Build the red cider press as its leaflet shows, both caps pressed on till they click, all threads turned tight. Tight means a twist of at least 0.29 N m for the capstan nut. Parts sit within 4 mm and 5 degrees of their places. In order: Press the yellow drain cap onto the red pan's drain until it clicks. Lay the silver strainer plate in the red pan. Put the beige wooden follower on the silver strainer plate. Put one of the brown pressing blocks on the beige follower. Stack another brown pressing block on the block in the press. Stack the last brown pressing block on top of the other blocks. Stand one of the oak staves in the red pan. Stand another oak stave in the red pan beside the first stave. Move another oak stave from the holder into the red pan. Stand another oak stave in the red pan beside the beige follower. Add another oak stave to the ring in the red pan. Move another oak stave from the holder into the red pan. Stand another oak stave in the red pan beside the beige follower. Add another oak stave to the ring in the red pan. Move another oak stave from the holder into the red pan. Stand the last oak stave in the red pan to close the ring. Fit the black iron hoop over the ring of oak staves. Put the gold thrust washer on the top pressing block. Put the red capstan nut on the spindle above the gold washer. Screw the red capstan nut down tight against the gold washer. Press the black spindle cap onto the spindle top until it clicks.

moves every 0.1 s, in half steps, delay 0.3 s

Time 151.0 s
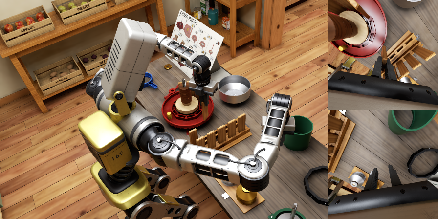C544 R559748440500600500598500481030e524698377 L498743501500600501587500450010e442678546

L497504561500468500500
L485504564500472500500
L476502553500484500500
L471500537
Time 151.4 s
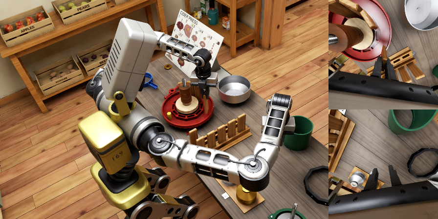C544 R559748440500600500598500481030e524698377 L500744513500600500597500475010e438679550

L480498520
hold
L500500500
hold
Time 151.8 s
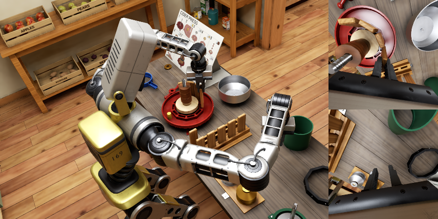C544 R559748440500600500598500481030e524698377 L495744525500600500599500488010e431679556

hold
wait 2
L500516500
L500530500
L500536500
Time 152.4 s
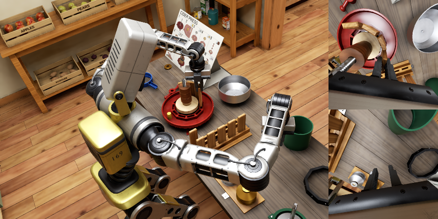C544 R559748440500600500598500481030e524698377 L494744526500600500599500487010e430679556

L500532500
L500520500
hold
hold
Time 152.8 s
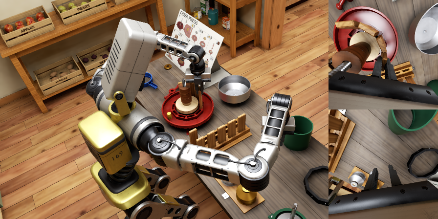C544 R559748440500600500598500481030e524698377 L494749526500600500599500487010e431681557

hold
hold
L500500500
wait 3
L500500500500500500520
hold
hold
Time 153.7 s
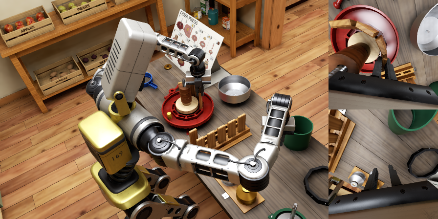C544 R559748440500600500598500481030e524698377 L494752526500600500599500487010e431683557

hold
L500492500
L500470500
L498454492500504500500
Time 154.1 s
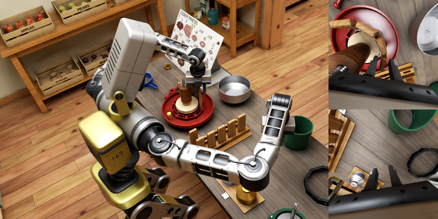C544 R559748440500600500598500481030e524698377 L494752526500600500599500487030e431683557

L493452470500514500500
L488462450500524500500
L486482440500530500500
L485496434500532500500
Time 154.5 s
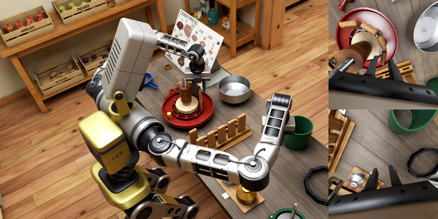C544 R559748440500600500598500481030e524698377 L494745524500600500599500485030e430680557

L485504432500534500500
L485506432500534500500
L485508432500534500500
L485508432500534500500
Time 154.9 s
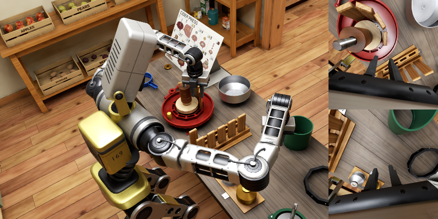C544 R559748440500600500598500481030e524698377 L491741511500600500593500463030e433677553

L483508433500532500500
L485506432498532501500
L485506432498534501500
L485506434500534500500
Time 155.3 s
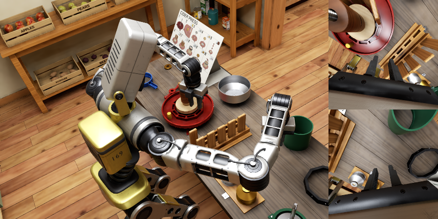C544 R559748440500600500598500481030e524698377 L487743496500600501580500440030e438677549

L485506434500532500500
L485506439500530500500
L487504453500524500500
L492504468498514501500
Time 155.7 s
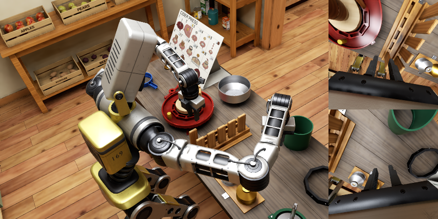C544 R559748440500600500598500481030e524698377 L484744481500600501562500421030e445677541

L496502486498506501500
hold
hold
hold
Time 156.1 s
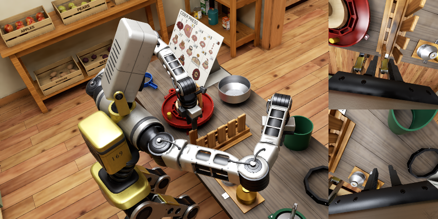C544 R559748440500600500598500481030e524698377 L482745471500600500549500413030e450678535

hold
hold
hold
L500516500
L502534499
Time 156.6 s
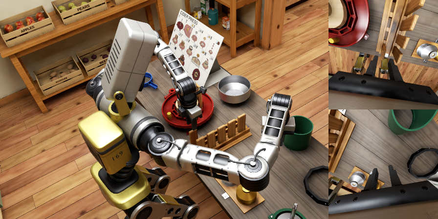C544 R559748440500600500598500481030e524698377 L481745471500600500549500413030e450678535

L502546499
L500548500
L500544500
L500534500
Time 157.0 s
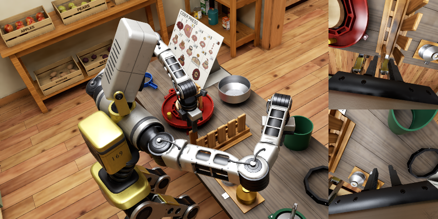C544 R559748440500600500598500481030e524698377 L482750471500600500549500413030e450680535

L500518500
hold
hold
L500498500500500500470
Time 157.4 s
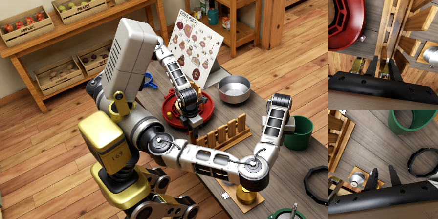C544 R559748440500600500598500481030e524698377 L482759471500600500549500413030e452684534

hold
hold
hold
hold
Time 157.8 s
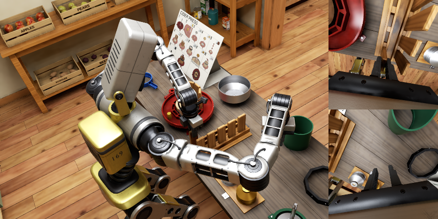C544 R559748440500600500598500481030e524698377 L482759471500600500549500413010e452684534

hold
L500472500
L502444504
L504430518500496500500
L510430537500490500500
L519454566500484500500
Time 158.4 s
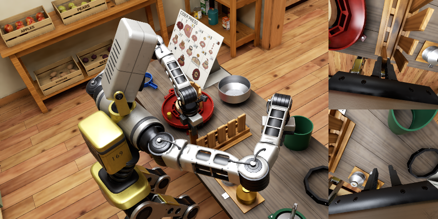C544 R559748440500600500598500481030e524698377 L482754471500600500549500413010e452683535

L525484590500478500500
L526504600500474500500
L527508602502474499500
L522508602503476501500
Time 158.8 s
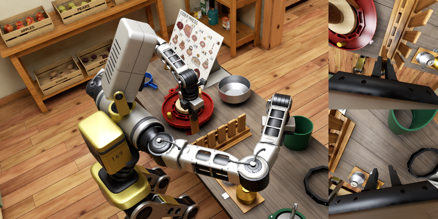C544 R559748440500600500598500481030e524698377 L485742482500600500557500418010e446677540

L514506599500482500500e460506538
L504504582500490500500
L497500561
L496500530
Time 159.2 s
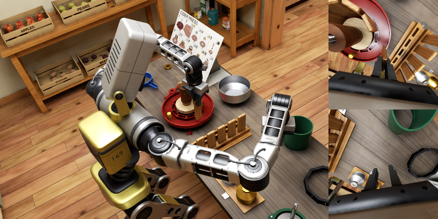C544 R559748440500600500598500481030e524698377 L490744505500600500571500430010e437680551

hold
L500500500
hold
hold
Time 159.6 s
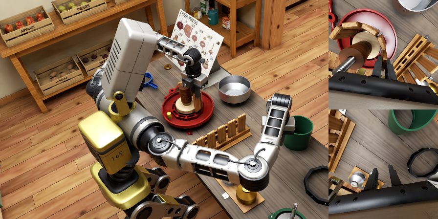C544 R559748440500600500598500481030e524698377 L490744516500600500573500432010e431681557

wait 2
L500516500
L500530500
L500536500
L500532500
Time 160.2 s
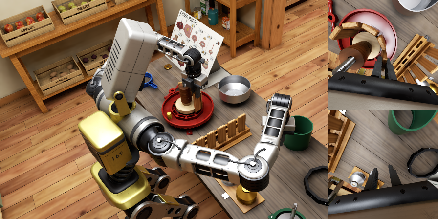C544 R559748440500600500598500481030e524698377 L490744516500600500573500432010e431681557

L500520500
hold
hold
hold
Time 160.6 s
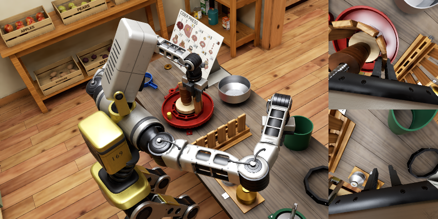C544 R559748440500600500598500481030e524698377 L490751516500600500573500432010e432684557

hold
L500502500500500500520
hold
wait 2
L500484500
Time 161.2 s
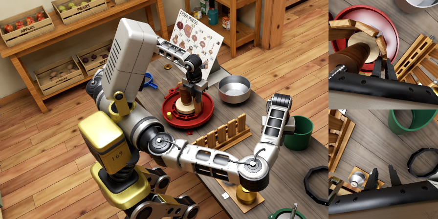C544 R559748440500600500598500481030e524698377 L490752516500600500573500431025e432684557

L500458500
L501430497
L501408488
L508414464500506500500
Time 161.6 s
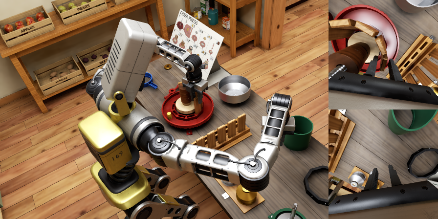C544 R559748440500600500598500481030e524698377 L490751516500600500573500431030e432684557

L516444429500514500500
L520474405500518500500
L522496398500518500500
L522514398500518500500
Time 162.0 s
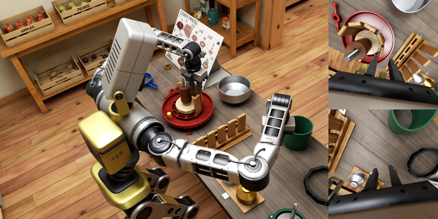C544 R559748440500600500598500481030e524698377 L491733512500600500572500430030e432676554

L520528399500518500500e553504434
L520540403500516500500
L520550409497516499500
L517550422497514499500
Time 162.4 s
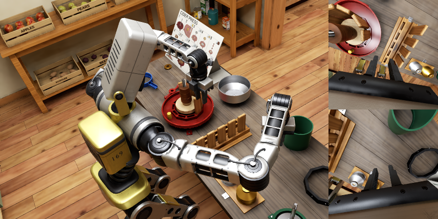C544 R559748440500600500598500481030e524698377 L495731491500600501561500421030e444674541

L513542441500510500500
L508528464500506500500
L502512486499504498500
hold
